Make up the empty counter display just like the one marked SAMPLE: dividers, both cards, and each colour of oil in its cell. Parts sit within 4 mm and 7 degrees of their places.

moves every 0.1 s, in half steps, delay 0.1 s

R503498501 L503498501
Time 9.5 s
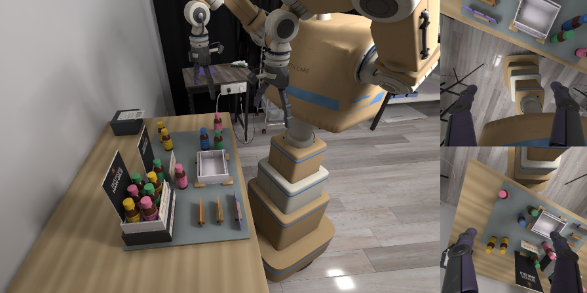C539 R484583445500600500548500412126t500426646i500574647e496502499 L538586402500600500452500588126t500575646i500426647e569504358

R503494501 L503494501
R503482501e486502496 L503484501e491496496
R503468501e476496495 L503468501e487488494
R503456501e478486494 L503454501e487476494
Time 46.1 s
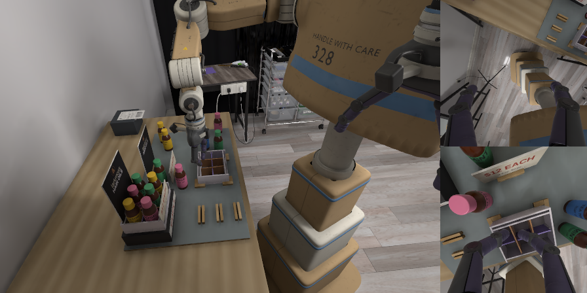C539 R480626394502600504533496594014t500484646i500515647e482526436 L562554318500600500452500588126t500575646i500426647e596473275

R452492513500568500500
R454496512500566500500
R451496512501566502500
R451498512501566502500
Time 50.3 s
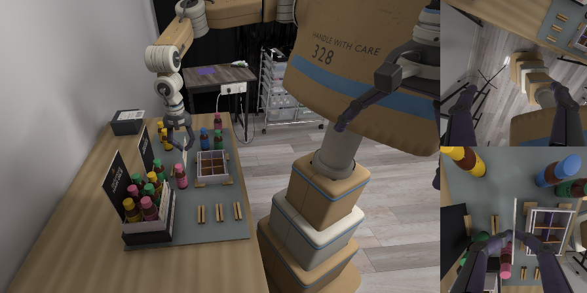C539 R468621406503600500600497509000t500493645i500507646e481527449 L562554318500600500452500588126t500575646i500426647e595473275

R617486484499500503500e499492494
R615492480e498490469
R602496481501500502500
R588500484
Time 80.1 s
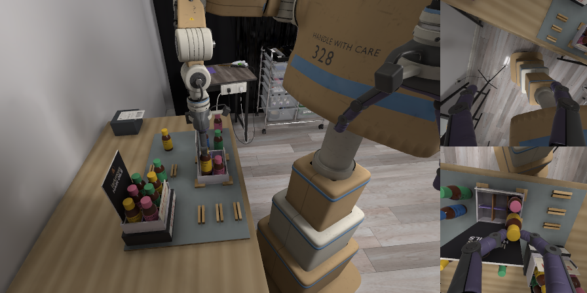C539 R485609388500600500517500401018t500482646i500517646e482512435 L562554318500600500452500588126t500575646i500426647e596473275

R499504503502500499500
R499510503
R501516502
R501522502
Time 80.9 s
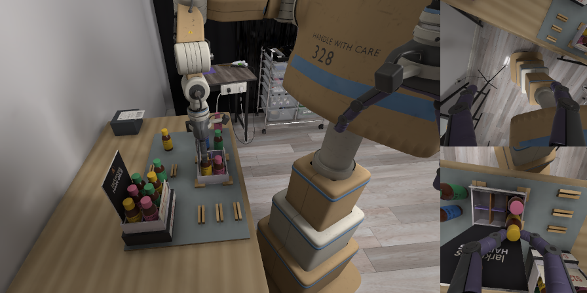C539 R485617388501600501517501401018t500482646i500517646e482517433 L562554318500600500452500588126t500575646i500426647e596473275

R503512501
R503506501
hold
hold
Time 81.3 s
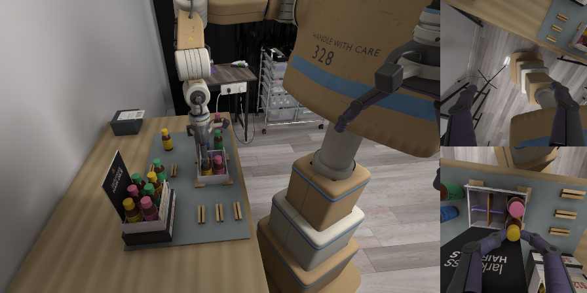C539 R485620388501600501517501401018t500482646i500517646e482520432 L562554318500600500452500588126t500575646i500426647e596473275

hold
R501498502t500507498i500491497
Rt500499500i500499500
Rt500498500i500502500
R503494501t500496500i500504500
R503480501t500494500i500507500
R503466505e498476508
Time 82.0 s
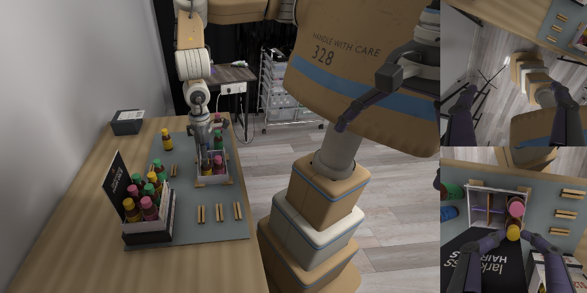C539 R485619388501600501517501401025t500478646i500520646e482520432 L562554318500600500452500588126t500575646i500426647e596473275

R505462525t500497500e496470525
R510470550500494500500e495474544
R518480580500474500500
R524492602500454500500
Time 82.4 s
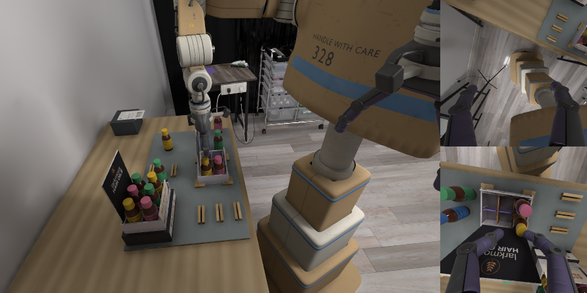C539 R486613395500600500521500402034t500474646i500525646e482514438 L562554317500600500452500588126t500575646i500426647e596473275

R530498612500452500500
R533506610500464500500
R532506599502480499500e512516594
R527504584502492499500e516520585
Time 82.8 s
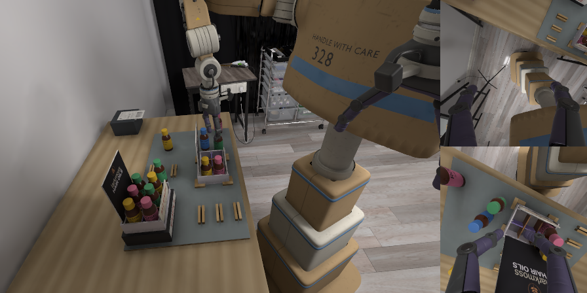C539 R492613417499600499549500413034t500474646i500525646e482513458 L562554318500600500452500588126t500575646i500426647e596473275

R519506558
R514510536
R507508517
hold
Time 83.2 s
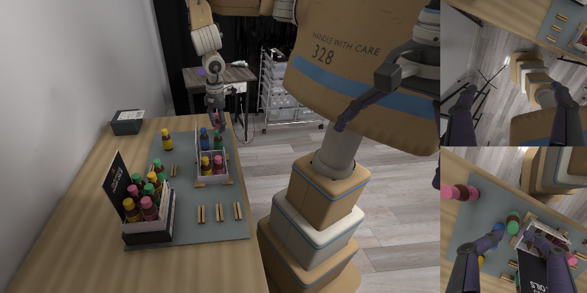C539 R495615428500600500550500413034t500474646i500525646e485517472 L562554318500600500452500588126t500575646i500426647e595473275

hold
hold
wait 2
R503498498
hold
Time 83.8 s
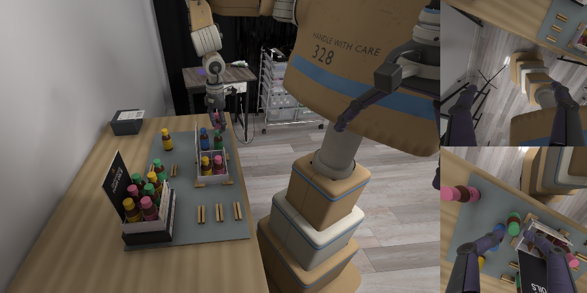C539 R495616429500600500550500413034t500474646i500525646e485517472 L562554318500600500452500588126t500575646i500426647e595473275

hold
R502496499
hold
R502498499t500505500i500495500
R503510501
R503520501t500505500i500495500
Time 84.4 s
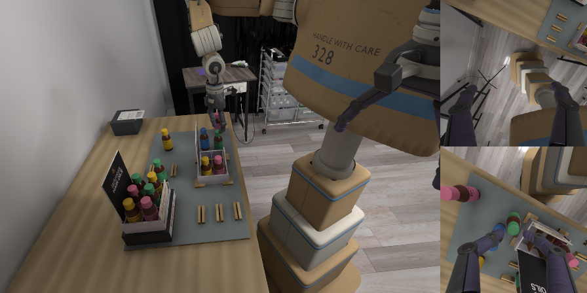C539 R495616428500600500550500413029t500477646i500523646e485517472 L562554318500600500452500588126t500575646i500426647e595473275

R503522501t500505500i500495500
R503516501t500505500i500495500
R503508498t500502500i500495500
R503502498t500503499i500495498
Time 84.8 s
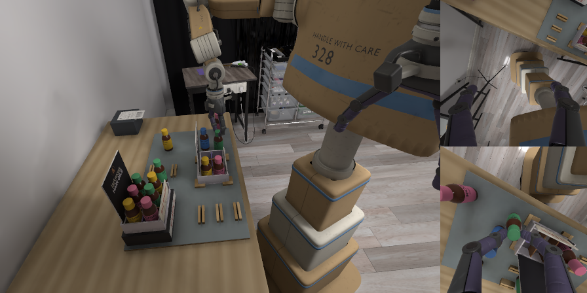C539 R495621428500600500550500413021t500481646i500519647e485520471 L561554318500600500452500588126t500575646i500426647e595473275

Rt500508497i500488495
Rt500513494i500482492
R503496501t500513495
R502490499t500514495i500482493
R501472497t500513495
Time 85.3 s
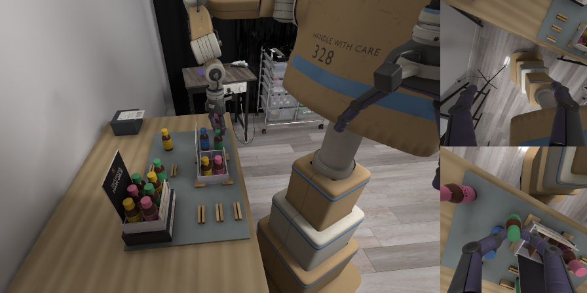C539 R495621428500600500550500413018t500482646i500517646e484520471 L561554318500600500452500588126t500575646i500426647e595473275

R499454494
R496442481500498500500
R492438466500494500500
R491442448500488500500
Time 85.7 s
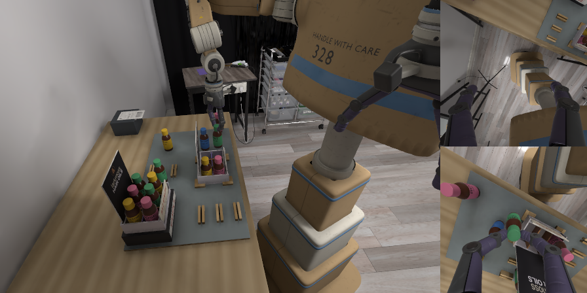C539 R494611426500600500551500414018t500483646i500517646e485516471 L562554318500600500452500588126t500575646i500426647e595473275

R495456436500486500500e489464433
R503472425500484500500
R508486422500484500500
R513502426500486500500
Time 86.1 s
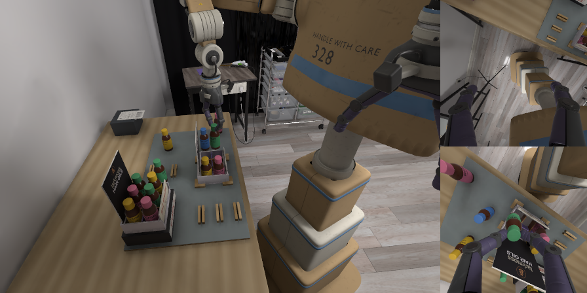C539 R493604412500600500560500420018t500483646i500517646e483509459 L561554318500600500452500588126t500575646i500426647e595473275

R514512436500490500500
R512518456
R508520477
R503512494
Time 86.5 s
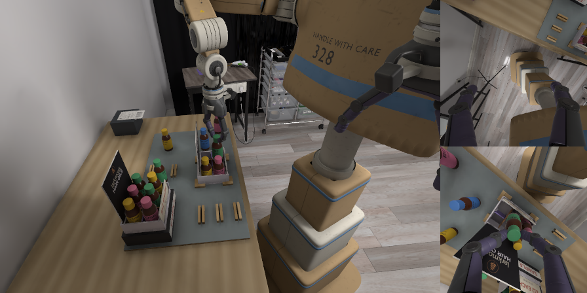C539 R495607400500600500564500423018t500483646i500517646e481510445 L562554317500600500452500588126t500575646i500426647e595473275

R503504501
R501498502
hold
hold
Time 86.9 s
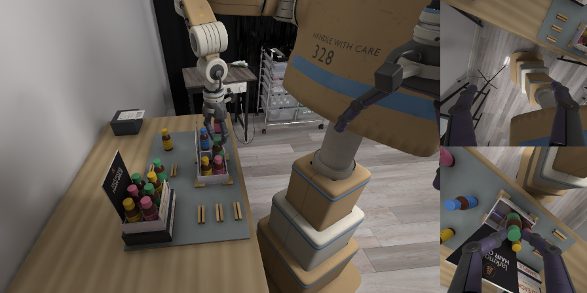C539 R495609400500600500564500423018t500483646i500517646e481512443 L562554318500600500452500588126t500575646i500426647e595473275

hold
R501500502
R501504502499500498500
R501510502
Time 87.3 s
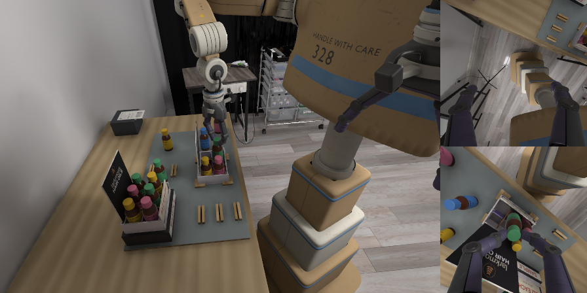C539 R495609400500600500564500423018t500483646i500517646e481512444 L562554318500600500452500588126t500575646i500426647e595473275

R503514501
R503520501
R503524501
R501528502
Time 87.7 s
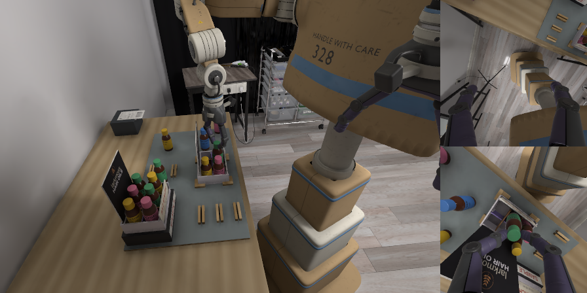C539 R495613400501600500564499423018t500483646i500517646e481515443 L562554318500600500452500588126t500575646i500426647e595473275

R501526502
R503520501
R503512501
R503504501
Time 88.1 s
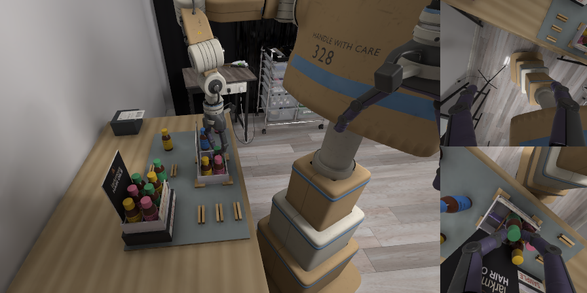C539 R495619400501600500564499423018t500483646i500517646e481519443 L562554318500600500452500588126t500575646i500426647e595473275

hold
hold
R503498501t500510497i500486495
R503500501t500503499i500495499
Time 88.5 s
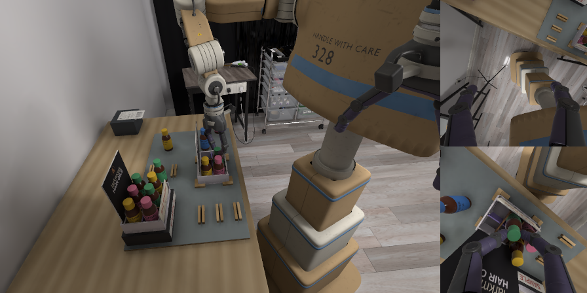C539 R495619400501600500564499423018t500483646i500517646e481520443 L562554318500600500452500588126t500575646i500426647e595473275

Rt500499500i500501500
R501494502t500497500i500503500
R501478502t500495500i500505500
R500464504t500494500i500506500e502474503
